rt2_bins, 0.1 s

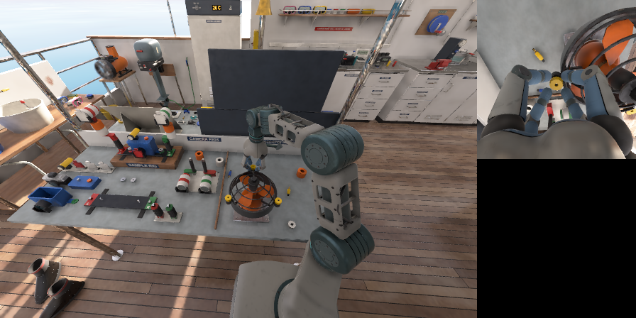R 545 188 175, 0 0 -100, -69 73 0, 33, tips 0 -26 157, 26 0 157, 0 26 158, -26 0 158. Base. Head 9 45. Camera 20 176 737, 70 11 -71, 16 -99 0

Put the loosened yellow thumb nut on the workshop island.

0 128 128 126 128 128 128 203 128 128 128 128 128 128 128 128 128 128 128 128 128 128 128 128 128
